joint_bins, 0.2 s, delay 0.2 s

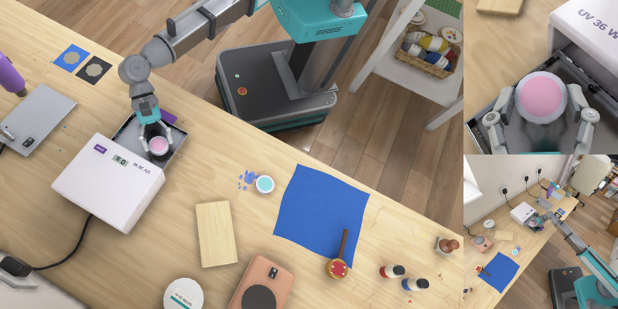R joints -31 137 115 53 -69 105, 660 539 58, -9 83 -56, 99 11 0, 50. Torso joints 468. Camera 643 918 827, -19 -36 -91, -96 28 9

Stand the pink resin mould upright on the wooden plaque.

117 124 124 123 142 141 147 128
